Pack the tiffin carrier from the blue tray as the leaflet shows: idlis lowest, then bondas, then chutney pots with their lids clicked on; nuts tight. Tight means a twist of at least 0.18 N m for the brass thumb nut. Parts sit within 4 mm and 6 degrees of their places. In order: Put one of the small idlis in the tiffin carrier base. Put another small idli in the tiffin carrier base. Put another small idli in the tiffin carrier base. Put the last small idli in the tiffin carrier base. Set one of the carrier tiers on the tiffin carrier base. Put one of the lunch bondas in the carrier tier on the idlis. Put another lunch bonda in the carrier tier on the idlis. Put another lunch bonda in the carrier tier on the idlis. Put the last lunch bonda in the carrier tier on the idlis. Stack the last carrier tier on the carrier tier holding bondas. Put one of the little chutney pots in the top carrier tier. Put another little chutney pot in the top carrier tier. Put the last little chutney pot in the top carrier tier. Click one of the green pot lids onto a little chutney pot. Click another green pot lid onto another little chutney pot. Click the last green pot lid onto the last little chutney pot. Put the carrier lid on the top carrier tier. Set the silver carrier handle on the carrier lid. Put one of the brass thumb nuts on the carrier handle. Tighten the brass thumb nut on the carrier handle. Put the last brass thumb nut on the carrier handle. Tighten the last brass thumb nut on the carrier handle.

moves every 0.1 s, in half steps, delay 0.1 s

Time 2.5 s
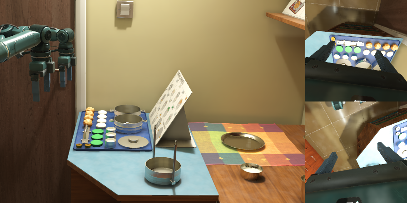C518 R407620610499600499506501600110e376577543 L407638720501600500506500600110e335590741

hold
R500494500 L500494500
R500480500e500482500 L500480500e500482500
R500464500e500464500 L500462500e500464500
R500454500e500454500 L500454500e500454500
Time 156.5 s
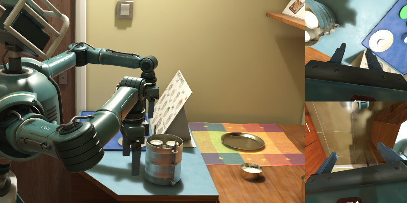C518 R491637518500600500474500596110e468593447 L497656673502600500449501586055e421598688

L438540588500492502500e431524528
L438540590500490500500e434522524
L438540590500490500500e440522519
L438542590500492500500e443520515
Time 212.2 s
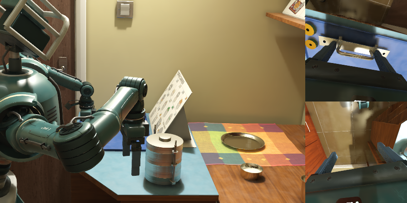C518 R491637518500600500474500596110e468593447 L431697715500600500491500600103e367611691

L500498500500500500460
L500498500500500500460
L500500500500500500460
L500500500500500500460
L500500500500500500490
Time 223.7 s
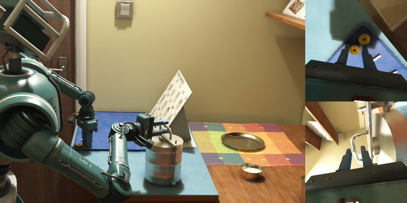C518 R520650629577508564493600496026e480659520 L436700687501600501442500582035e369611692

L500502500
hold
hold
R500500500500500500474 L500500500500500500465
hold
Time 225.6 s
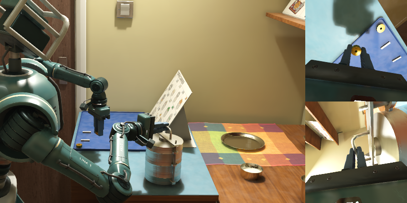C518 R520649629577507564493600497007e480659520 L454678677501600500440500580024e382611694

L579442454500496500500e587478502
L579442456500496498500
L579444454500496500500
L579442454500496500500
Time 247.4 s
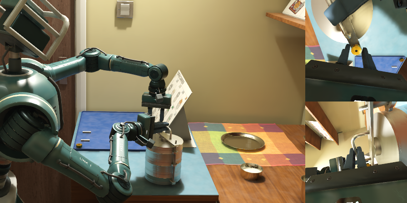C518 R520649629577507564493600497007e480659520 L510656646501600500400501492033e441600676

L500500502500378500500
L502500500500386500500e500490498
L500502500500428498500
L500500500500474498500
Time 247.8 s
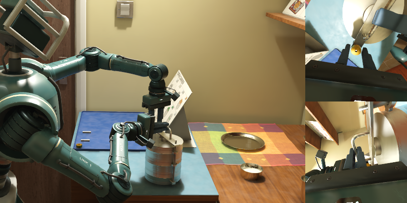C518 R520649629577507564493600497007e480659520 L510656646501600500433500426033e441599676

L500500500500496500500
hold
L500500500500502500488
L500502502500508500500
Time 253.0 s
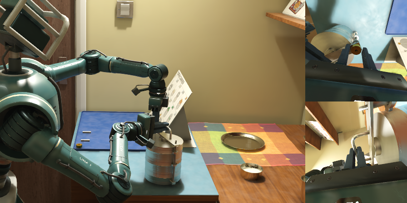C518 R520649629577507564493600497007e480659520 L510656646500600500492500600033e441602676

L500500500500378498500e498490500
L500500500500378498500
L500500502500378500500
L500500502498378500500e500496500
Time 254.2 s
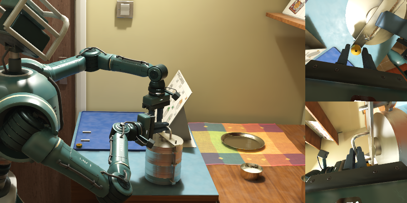C518 R520649629577507564493600497007e480659520 L510657645501600500434500425033e441599676

hold
L500500502500502500467
L502500500500508500500
L502500500500520500500
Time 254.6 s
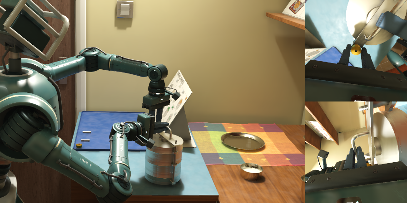C518 R520649629577507564493600497007e480659520 L510656646501600500432500426025e441600676

L500500500500558500500e500498500
L500500500500598500500
L500500500500616500500
L500500500500620500500e502504500
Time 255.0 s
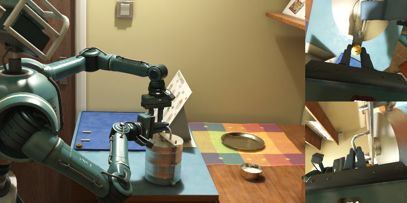C518 R520649629577507564493600497007e480659520 L510656646501600500402501478024e441600676

L500500500500622502500
L500500500500620500500
L500500500500620500500e500500500
L500500500502622500500
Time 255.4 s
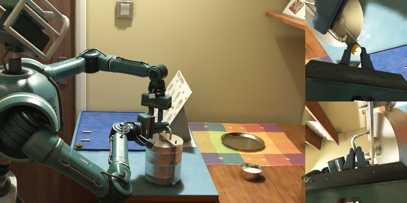C518 R520649629577507564493600497007e480659520 L510657646501600499421501561024e441601676

L500500500502622500500
L500500500500620500500
L500500500500620500500e500502500
L500500500502620500500
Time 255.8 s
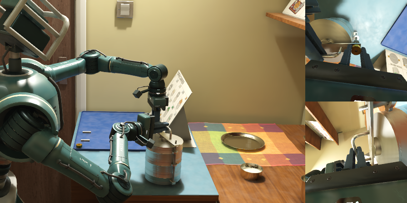C518 R520649629577507564493600497007e480659520 L510657646501600499498501600024e441602677

L500500500502622500500
L500500500502622500500e500500500
L500500500502620500500
L500500500502616500500
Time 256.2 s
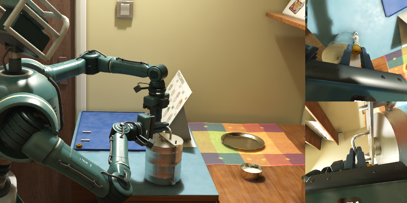C518 R520649629577507564493600497007e480659520 L510657646501600499575500566024e441603677

L500500500502590500500
L500500500502560500500
L500500500500546500500
R500500500500500500500 L500500500498482500500
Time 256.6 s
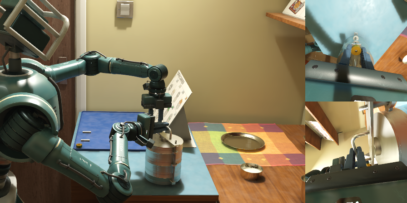C518 R520649629577507564493600497007e480659521 L510657646501600500598499520026e441604677

hold
hold
hold
hold
L500500500500514500500
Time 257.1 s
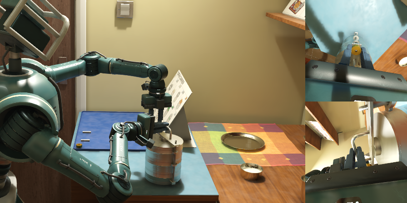C518 R520649629577507564493600497007e480659521 L510657646501600499593500535025e441604677

L500500500500524500500
L500500500500520500500
hold
hold
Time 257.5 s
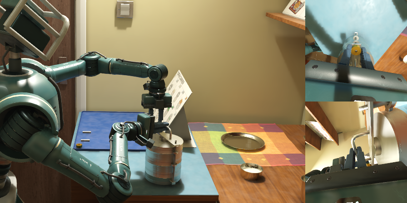C518 R520649629577507563493600497007e480659521 L510657646501600499597500526025e441605677

L500500498500502500510
L500500498500502500508
hold
hold
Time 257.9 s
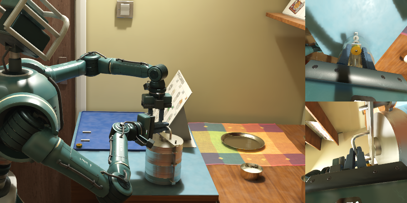C518 R520649629577507563493600497007e480659521 L510657646501600499597500525033e441605677

hold
hold
L498474502
L491452505500496500500e494474503
L468454516500484500500e472474519
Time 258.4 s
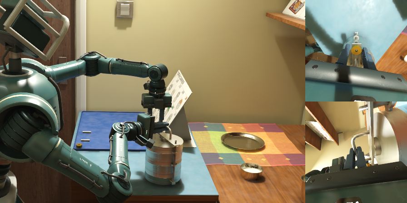C518 R520649629577507563493600497007e480659521 L509653646501600499597499525033e440602677

L441476529500472502500
L424500539500464500500
L420520542500462500500
L422530540500462502500
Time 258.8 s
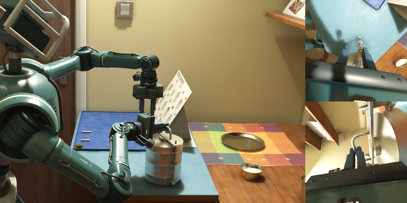C518 R520649629577507563493600497007e480659521 L496649652501600500589499545033e427602686

L422534540500462502500
L422534540500460500500
L422536540500460500500
L422536540500462502500
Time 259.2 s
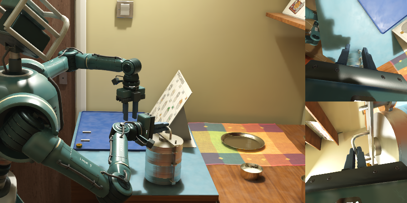C518 R520649629577507563493600497007e480659521 L480657660501600500573499569033e409606693

L424534537500462502500
L422534540500462502500
L422534540500462500500
L422534540500462500500
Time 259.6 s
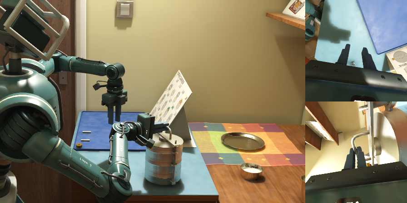C518 R520649629577507563493600497007e480659521 L463664668500600500550500586033e390609695

L422534538500462500500
L424534539500462500500
L422534540500460502500
L424534537500462502500
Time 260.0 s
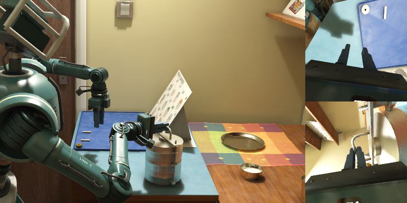C518 R520649629577507563493600497007e480659521 L446671676501600500524499597033e371611692

Re500498500 L426534537500462500500e418506474
L436534534500468500500
L449534526500474500500
L464532516500482502500
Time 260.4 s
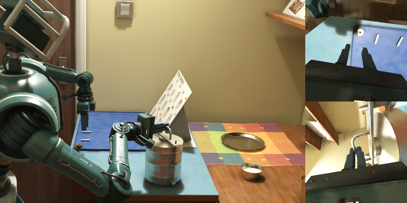C518 R520649629577507563493600497007e480659521 L432679684501600500498500600033e356611687

L479526511500490500500
L493516505
hold
hold
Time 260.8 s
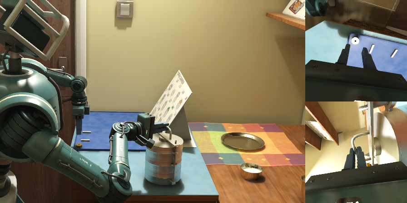C518 R520649629577507563493600497007e480659521 L428684685501600500491500600033e354611686

hold
hold
L500524500500500500503
L500550500
L500560500
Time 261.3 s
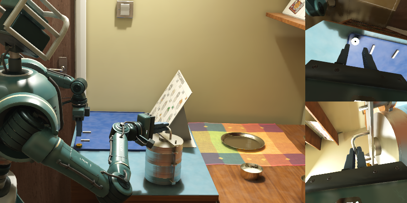C518 R520649629577507563493600497007e480659521 L428689685500600500492500600036e356611687

L500554500
L498540498
L498526500
L500514504
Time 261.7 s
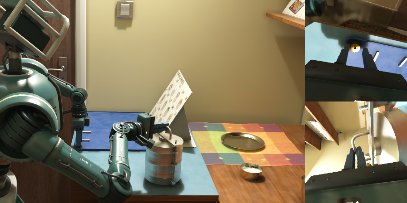C518 R520649629577507563493600497007e480659521 L428698685500600500491500600036e360611688

L501506508
L501506506
L500508502
L500508500
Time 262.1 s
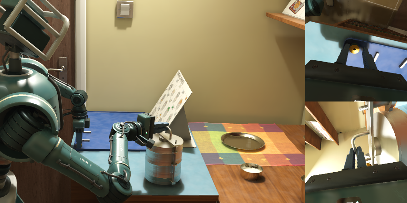C518 R520649629577507563493600497007e480659521 L428699686501600500491500600036e360611689

L500506500
L498504500
hold
L500500500
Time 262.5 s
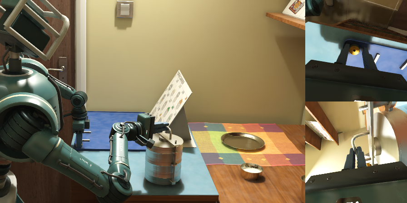C518 R520649629577507563493600497007e480659521 L427700687500600500491500600036e361611689

hold
L500500500500500500464
L500500500
hold
hold
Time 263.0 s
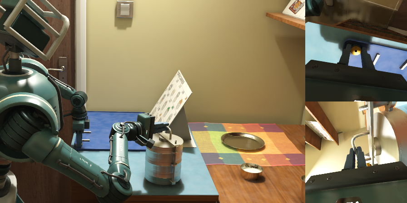C518 R520649629577507563493600497007e480659521 L428700687500600500491500600027e361611689

hold
hold
L504476498500498500500
L511452491
L529434476500494500500
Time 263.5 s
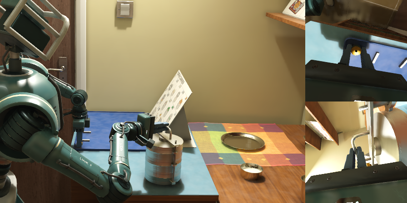C518 R520649629577507563493600497007e480659520 L429695686501600500491500600026e359610688

L552430460500490500500
L566430448500488500500
L570434443500486500500
L572436443500486500500
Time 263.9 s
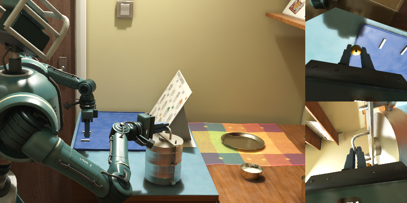C518 R520649629577507563493600497007e480659521 L441681676501600501482500598026e369611692

L572436443500486500500
L572436443498486500500
Re500500502 L572436443498486500500e593480507
L570436443500488500500
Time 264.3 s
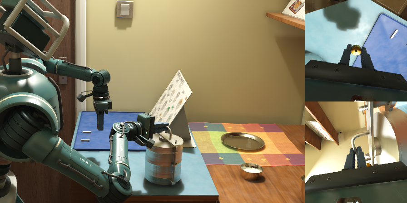C518 R520649629577507563493600497007e480659521 L457667664500600500472500596026e388609695

L570436443500488500500
L572436443500486500500
L572436443500486498500
L572436443500486498500
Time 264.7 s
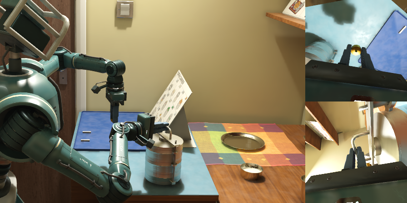C518 R520649629577507563493600497007e480659521 L472653652500600500463500593026e409603692

L572438443500486500500
L572436443500486500500e586458457
L572436443500488498500
L570436443500488498500
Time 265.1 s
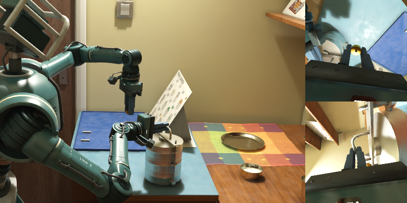C518 R520649629577507563493600497007e480659521 L487639640500600500453500588026e428595684

L571438441500486500500
L575446441500486500500
L579458438500486498500
L581484436500486498500
